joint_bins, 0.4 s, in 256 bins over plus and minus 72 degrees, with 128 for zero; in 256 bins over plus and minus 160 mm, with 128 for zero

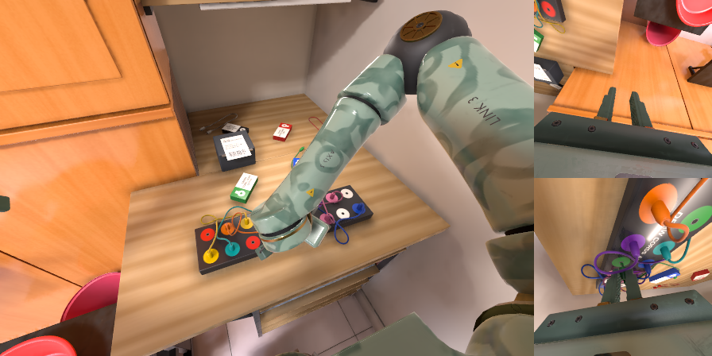R joints 119 18 -132 134 -143 110 -40, 389 -213 57, 32 -53 -79, 87 50 1, 11. L joints 109 68 -71 135 122 -116 104, 452 274 266, 50 0 -87, 0 100 0, 26. Torso joints 251. Base. Head -20 47. Camera 179 -27 485, 64 -24 -73, -34 -94 0

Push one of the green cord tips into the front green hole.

126 128 127 127 127 126 128 0 128 128 128 128 128 128 128 60 128 128 128 128 128 128
